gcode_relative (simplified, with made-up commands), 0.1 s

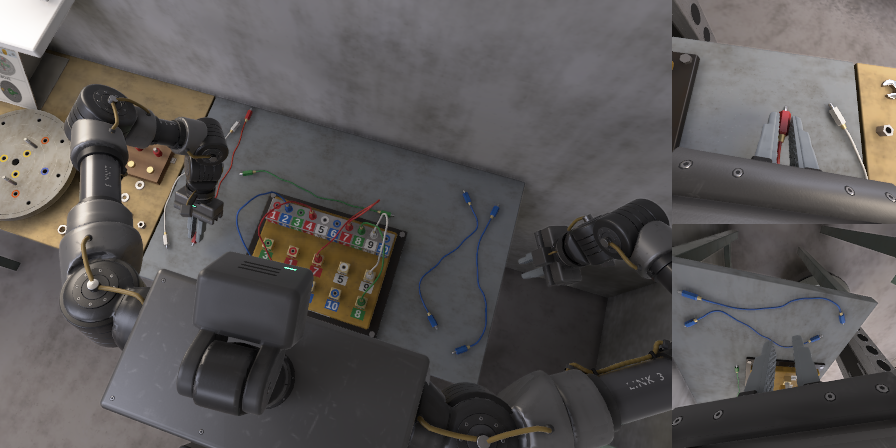R 412 -380 198, -13 28 -95, -91 -42 0, 21. L 287 395 55, -63 8 -77, 13 99 0, 13. Base. Camera 83 -101 1238, 27 13 -95, 31 -95 -4

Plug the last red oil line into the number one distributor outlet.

T2 G91 G1 X3.5 Y-3.8 Z1.5 A-0.5 B-3.7 C-1.8 S0.0
